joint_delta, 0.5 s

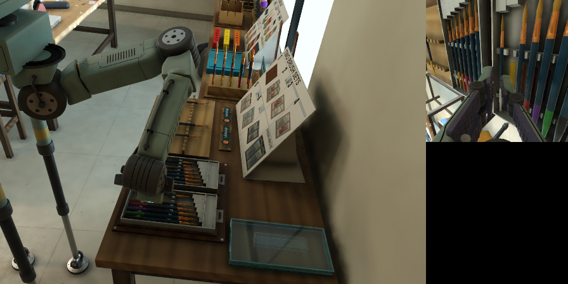R joints -18 111 101 121 -109 -108 -98, 543 -119 853, 0 61 -79, 0 -79 -61, 10. Torso joints 618. Base. Camera 661 -756 1517, 1 79 -61, 99 6 10

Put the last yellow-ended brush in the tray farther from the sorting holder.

R284513401605522550588500 B500500500
